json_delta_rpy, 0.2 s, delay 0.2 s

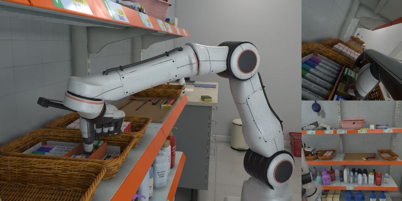R 585 124 43, 17 -30 -94, 3 -95 31, 12, tips 24 42 154, 25 87 156, 9 63 89, -14 60 80, -31 60 72. Base. Camera 223 937 357, 22 -96 -19, -97 -23 1

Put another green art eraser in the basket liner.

{"arm": {"position": {"x": 0.5, "y": 0.3, "z": -0.8}, "grip": 0.00, "thumb": {"thumb_x": 0.0, "thumb_y": -1.9, "thumb_z": 1.1}, "index": {"index_x": -1.0, "index_y": 1.5, "index_z": 1.4}, "middle": {"middle_x": 0.0, "middle_y": 1.0, "middle_z": 0.1}}}
